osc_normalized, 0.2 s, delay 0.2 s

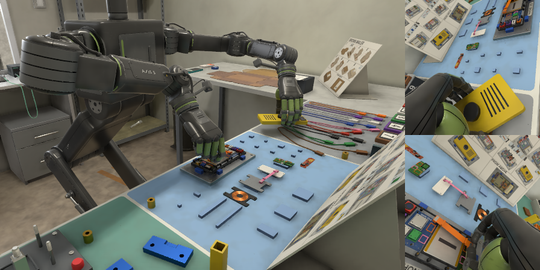R 453 -151 35, 3 -1 -100, 97 -25 4, 0, tips 18 36 107, 18 57 108, 7 45 62, -10 43 56, -22 42 51. L 526 228 53, -3 -1 -100, -53 85 0, 67, tips 16 -7 124, 21 -90 125, 4 -90 126, -13 -90 121, -27 -85 109. Base. Camera 765 -709 388, -47 79 -40, 86 51 1

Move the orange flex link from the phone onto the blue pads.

[0.000, 0.000, 0.000, 0.000, 0.000, 0.000, 1.00, -0.005, -0.007, 0.000, -0.005, 0.006, 0.005, 0.000, 0.000, 0.000, 0.000, 0.000, 0.000, 0.000, 0.000, 0.000, 0.000, 0.000, 0.000, 0.000, 0.000, 0.000, -0.09, 0.000, 0.000, 0.000, 0.000, 0.000, 0.000, 0.000, 0.000, 0.000, 0.000, 0.000, 0.000, 0.000, 0.000, 0.000, 0.000, 0.000, 0.000]
